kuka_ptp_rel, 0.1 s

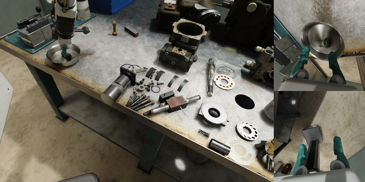R joints 17 12 3 120 -1 49 -14, 398 -263 328, 0 0 -100, 0 -100 0, 72. L joints 22 74 -41 102 54 16 -90, 204 569 84, -27 35 -90, -7 -94 -34, 50. Torso joints 776. Camera 324 -104 530, 21 61 -76, 96 -27 5

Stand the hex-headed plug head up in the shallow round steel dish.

L: PTP_REL {A1 -2.52, A2 2.05, A3 -1.67, A4 -0.52, A5 -1.90, A6 0.93, A7 0.52}
